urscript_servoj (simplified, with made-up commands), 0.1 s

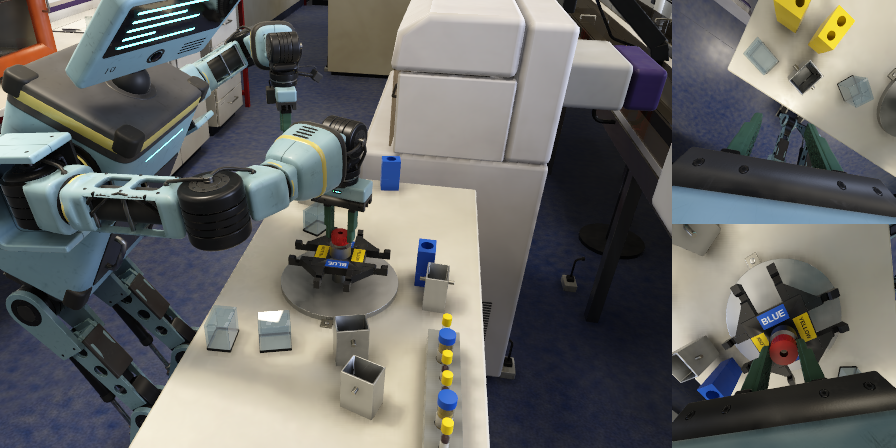R joints 123 13 -89 81 96 -93 170, 536 -27 126, 0 0 -100, -98 21 0, 35. L joints 149 77 -98 135 112 -101 81, 330 322 194, 0 0 -100, 36 -93 0, 59. Torso joints 400. Base. Camera 695 -970 727, -15 84 -52, 98 18 1
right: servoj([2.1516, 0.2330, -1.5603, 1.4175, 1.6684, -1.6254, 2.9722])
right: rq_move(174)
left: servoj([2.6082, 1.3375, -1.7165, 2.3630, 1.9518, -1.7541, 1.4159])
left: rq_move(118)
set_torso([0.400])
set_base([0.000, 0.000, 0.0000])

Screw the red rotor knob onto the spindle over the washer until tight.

right: servoj([2.1528, 0.2330, -1.5593, 1.4172, 1.6693, -1.6268, 2.9714])
right: rq_move(149)
